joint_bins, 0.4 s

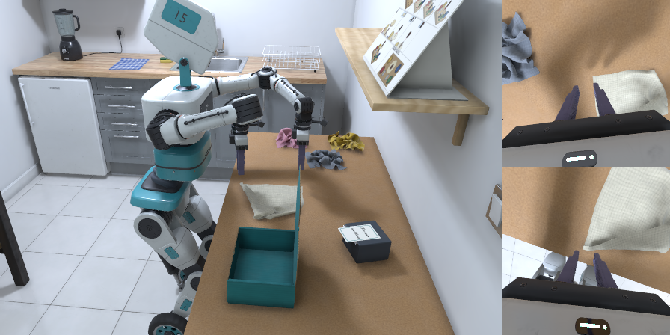R joints 111 7 -106 120 103 -69 93, 272 12 880, 0 0 -100, 27 -96 0, 36. L joints 100 17 -102 78 100 -83 62, 520 63 893, 2 0 -100, 3 -100 0, 36. Torso joints 311. Base. Camera 515 -1454 1673, -12 88 -47, 99 14 0

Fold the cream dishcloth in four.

132 128 126 126 132 130 160 73 125 115 129 120 129 126 133 72 128 128 128 128
